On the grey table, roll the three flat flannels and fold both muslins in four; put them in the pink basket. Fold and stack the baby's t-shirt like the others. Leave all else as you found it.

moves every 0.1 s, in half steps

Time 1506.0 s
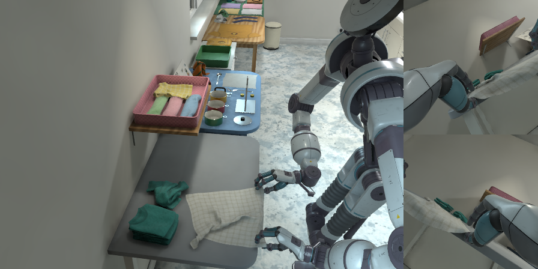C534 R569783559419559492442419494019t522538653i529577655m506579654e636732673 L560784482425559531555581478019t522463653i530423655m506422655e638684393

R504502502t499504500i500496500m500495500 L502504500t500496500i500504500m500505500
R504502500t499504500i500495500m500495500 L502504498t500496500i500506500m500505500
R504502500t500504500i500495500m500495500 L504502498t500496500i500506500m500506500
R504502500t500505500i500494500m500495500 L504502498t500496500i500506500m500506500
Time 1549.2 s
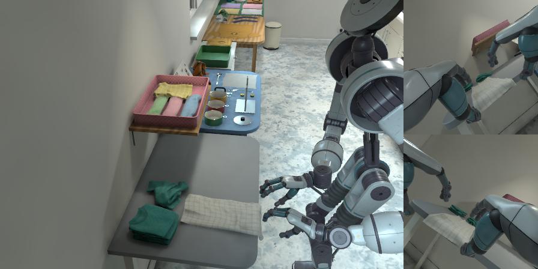C534 R577773531428568488433427489084t521506653i530611655m505610654e679747648 L574773494433568531562573472085t521495653i530389655m505389654e726709450

R512504495
R500502500500500500500
hold
hold
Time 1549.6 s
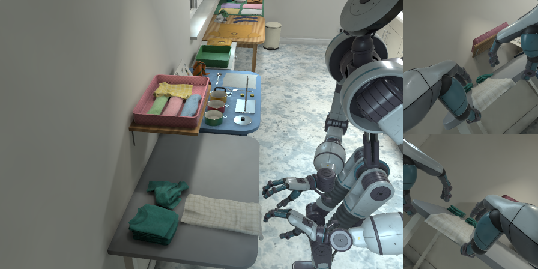C534 R579774531426567488434426489084t521506653i530611655m505610654e680747648 L574773494433567531561574472085t521495653i530389655m505389654e726710450

hold
hold
R492514497500500504500t500498500i500501500m500502500 L494514504500500504500t500502500i500498500m500498500
R486530495498500506500 L489530511502500506500
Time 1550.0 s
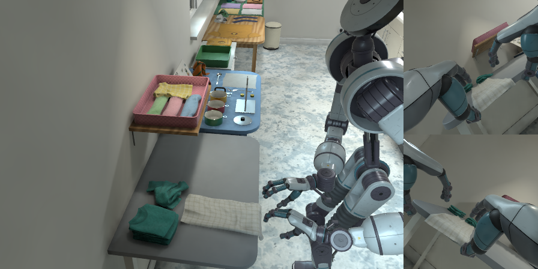C534 R578774531426566488435425489085t521505653i530611655m505611654e679748647 L574774494432566531560575472086t521495653i530389655m505389654e725710451

R481538493499500508500 L485538513505500508500i500499500
R482536495499500508500 L483536513505500508500
R482534495499500508500 L485534513503500508500
R482532495498500506500 L485532513502500506500
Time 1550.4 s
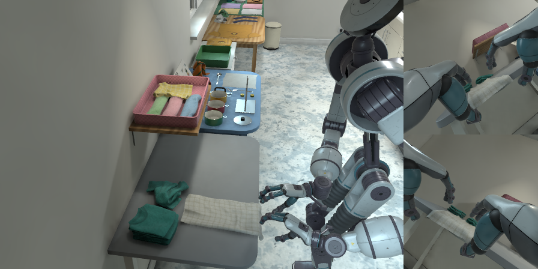C534 R574781529422561488439421490087t521504653i530612655m505612654e676749645 L570781497428562533556579474088t521496653i530388655m505388654e722719459

R480526495500500504500 L485524511
R480518497 L483518509
R478514498 L480514507500500500500
R478512500 L480512507
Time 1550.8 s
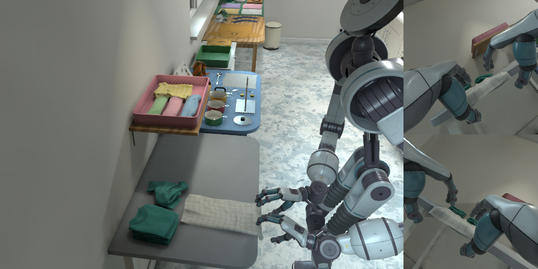C534 R570786529421560488441420490087t521504653i530612655m505612654e672750643 L567786499428560534555580475088t521496653i530388655m505388654e718723461

R478510498 L482510507
R480510497 L482508507
R482510497 L482508505
R480508499t500501500m500499500 L482506505t500499500i500501500m500501500
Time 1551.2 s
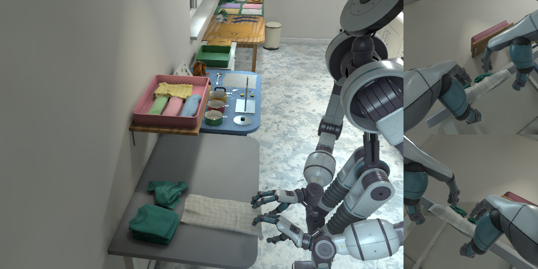C534 R566788528421560488441420490087t521504653i530612655m505612654e670751641 L563787501428560534555580475088t521496653i530388655m505388654e715726461

R480504499t500503500 L482504505e486512505
R478502502t500506500i500497500m500498500 L484502505e488510505
R480502501t500501500i500501500m500499500 L486500505e490508503
R480502503t500498500i500500499m501500500 L486500505
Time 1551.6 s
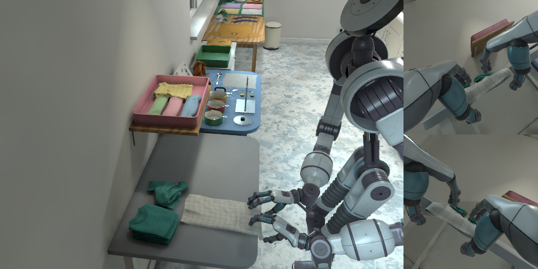C534 R562789528421560488441420490082t521508653i530610655m505611654e667751640 L560788502428560533555580475087t521496653i530389655m505388654e712728462

R482500501i500501500m500501500 L486500503
R480498501t500498500 L486498503
R482498501 L488498501
R486498501t500501500i500499500m500498500 L490498501t500497500i500501500m500502500
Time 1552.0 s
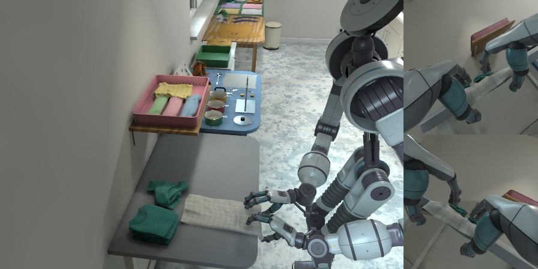C534 R558789529421560488441420490086t521505653i530611655m506611654e665751640 L557788502428560534555580475087t521496653i530389655m505388654e710729462

R494496500t500504500i500497500m500495500 L496496500t500495500i500505500m500505500
R500494500i500497500 L500494500
R504492500t500503500i500496500 L504492500t500495500i500502500m500501500
R508492499t500503500i500498500 L506492498t501488500i500506500m500503500
